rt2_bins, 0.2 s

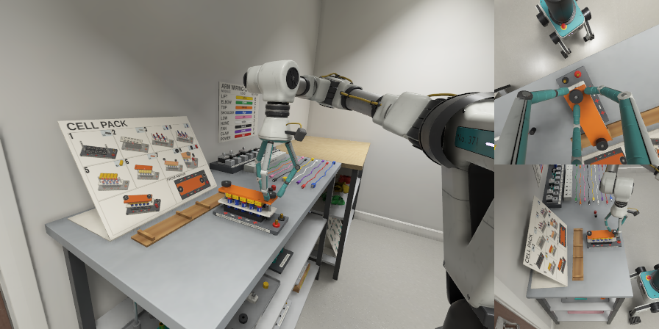R 415 -149 94, 0 0 -100, 89 45 0, 37, tips 0 -24 199, 21 12 199, -22 13 200. Base. Camera 278 393 325, 35 -90 -27, -93 -37 5

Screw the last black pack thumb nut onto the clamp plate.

0 128 128 128 129 128 156 201 128 128 128 128 128 128 128 128 128 128 128 128
